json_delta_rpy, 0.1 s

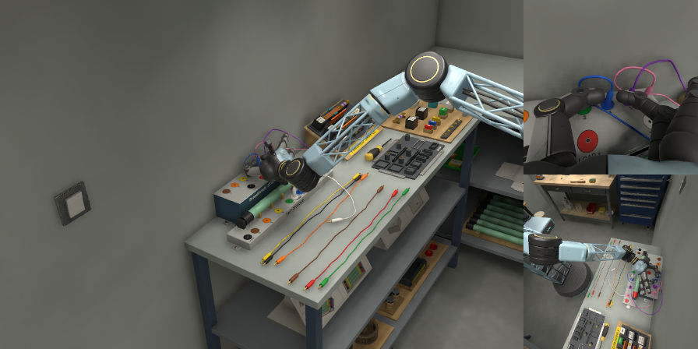R 1066 -76 122, 85 -46 -25, -43 -89 16, 17, tips 0 -22 158, 30 124 157, 0 19 160, -30 125 157. Base. Camera 141 1331 1099, 46 -71 -52, -86 -51 -7

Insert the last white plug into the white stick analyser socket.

{"arm": {"position": {"x": -9.3, "y": 4.7, "z": 5.5}, "rotation": {"roll": 0.3, "pitch": 0.0, "yaw": 0.0}}}
